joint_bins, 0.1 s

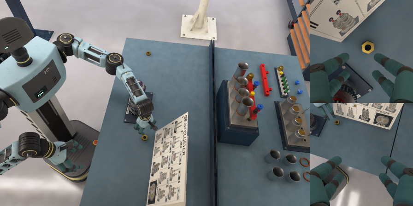R joints 73 61 -45 111 90 -91 96, 502 -219 1164, 37 34 -86, 66 -75 -1, 70, tips 19 -43 130, 19 43 131, -19 43 131, -19 -42 131. L joints 81 15 -83 48 80 -88 104, 614 143 944, 0 0 -100, -32 -95 0, 43, tips 19 30 131, 19 -29 131, -19 -30 131, -19 29 131. Torso joints 734. Base. Camera 930 -373 2113, -25 49 -83, 87 50 3

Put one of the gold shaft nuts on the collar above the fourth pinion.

128 128 128 128 128 128 128 160 128 128 128 128 128 128 128 128 128 128 128 128 128 127 127 128 128 129 135 102 128 128 128 128 128 128 128 128 128 128 128 128 128 128 128 128
